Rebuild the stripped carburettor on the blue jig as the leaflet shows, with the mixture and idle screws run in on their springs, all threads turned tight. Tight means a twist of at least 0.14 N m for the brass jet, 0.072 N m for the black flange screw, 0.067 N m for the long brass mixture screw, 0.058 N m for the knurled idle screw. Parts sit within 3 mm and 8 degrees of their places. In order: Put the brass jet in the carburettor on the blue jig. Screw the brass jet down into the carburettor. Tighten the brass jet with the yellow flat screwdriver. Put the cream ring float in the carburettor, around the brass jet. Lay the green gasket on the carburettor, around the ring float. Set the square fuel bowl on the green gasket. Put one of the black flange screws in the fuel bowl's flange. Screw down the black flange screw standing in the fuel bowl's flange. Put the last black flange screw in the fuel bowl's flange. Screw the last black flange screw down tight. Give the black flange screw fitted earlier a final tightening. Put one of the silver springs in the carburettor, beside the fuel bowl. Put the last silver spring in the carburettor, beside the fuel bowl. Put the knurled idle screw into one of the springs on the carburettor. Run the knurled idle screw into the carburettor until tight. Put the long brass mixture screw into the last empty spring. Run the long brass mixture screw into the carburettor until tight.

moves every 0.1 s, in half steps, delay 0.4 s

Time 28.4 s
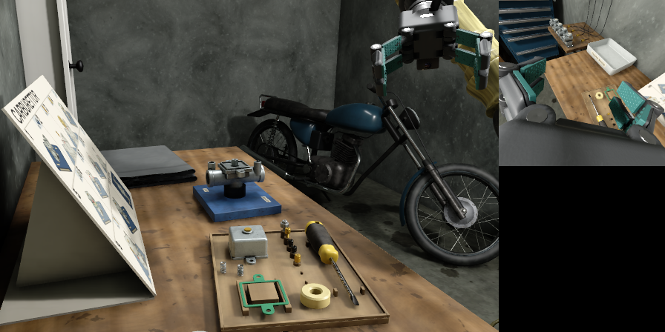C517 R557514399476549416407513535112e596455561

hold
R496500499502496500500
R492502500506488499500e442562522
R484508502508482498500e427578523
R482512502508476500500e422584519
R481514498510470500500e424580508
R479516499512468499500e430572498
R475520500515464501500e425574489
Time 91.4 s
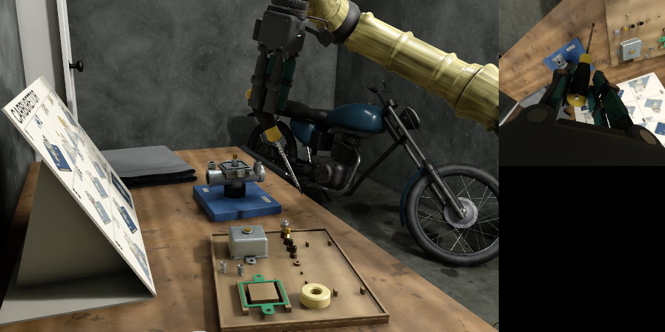C517 R508530448487599508451500413032e557491557

R541582439448554471500
R542578443449552475500
R537570450453546483500
R531560460458536489500
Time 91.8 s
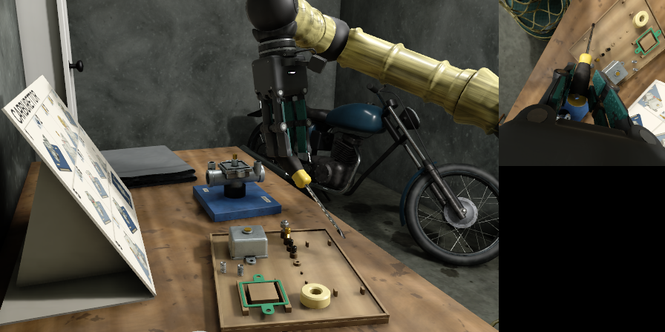C517 R516546436514598483422501437032e552502557

R524546470470526495500
R518536479479520497500
R510520489487510499500
hold
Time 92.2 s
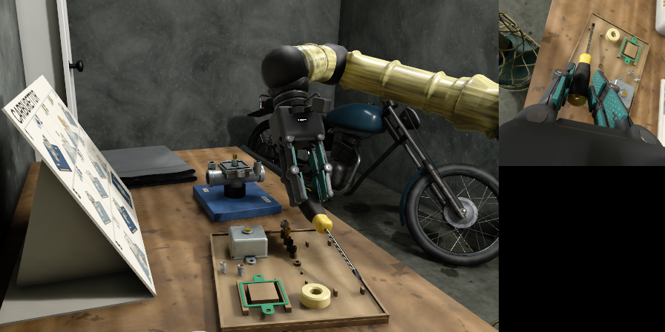C517 R525565422516579441403500474032e556519568

hold
hold
R500510498
R500520500
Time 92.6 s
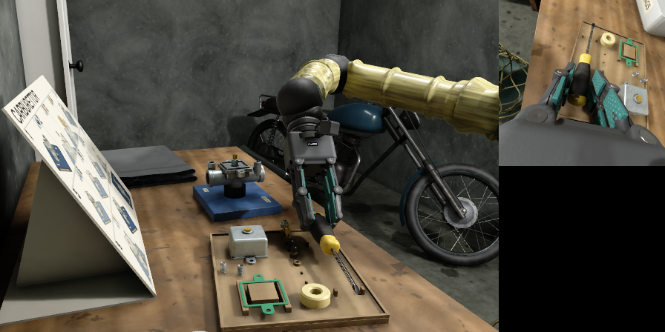C517 R528571419510571430401500486032e559527574

R500518500
R500512500
R500506500500502502500
hold
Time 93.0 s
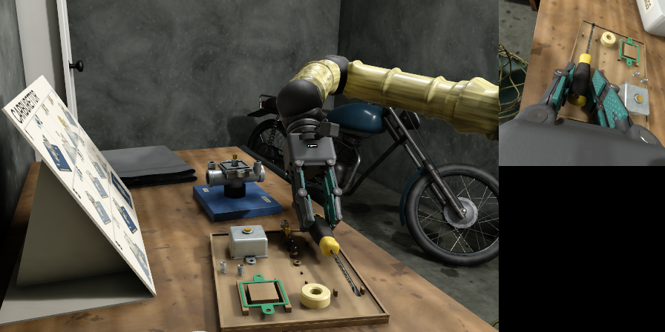C517 R528573419510571430401500486032e559527574

R500498500500500500500
hold
hold
R501500498500500500510
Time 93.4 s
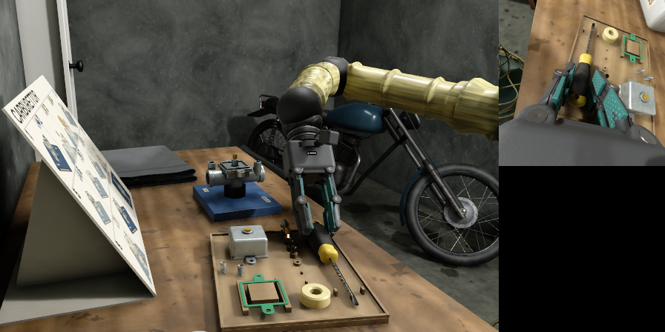C517 R528575419509571430401500486032e559528574

R501500498500500500509
hold
R500498500
hold
